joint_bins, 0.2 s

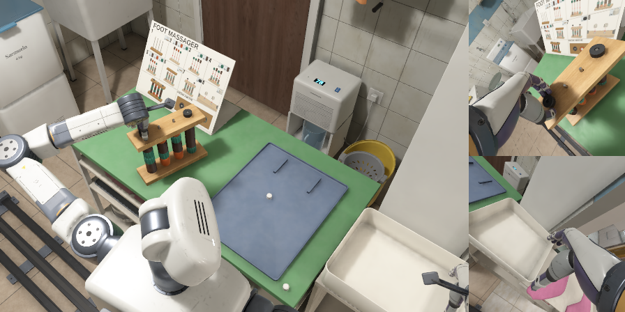R joints -31 69 75 117 85 -98 7, 354 -518 272, 0 0 -100, 100 0 0, 96, tips 15 -12 123, 21 106 124, 4 106 125, -13 107 122, -28 104 102. L joints 106 80 -92 121 62 -97 84, 476 422 217, 0 -1 -100, -68 -73 0, 33, tips 15 -23 124, 24 -71 126, 6 -71 125, -10 -40 66, -21 -39 59. Torso joints 673. Base. Camera -203 -269 1186, 57 31 -76, 48 -88 0

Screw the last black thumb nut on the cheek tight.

128 128 129 129 128 127 128 255 128 128 128 128 128 128 128 128 128 128 128 128 128 128 128 125 116 129 121 131 103 168 88 128 128 128 128 128 128 128 128 128 128 128 128 128 128 128 128 128 128 128
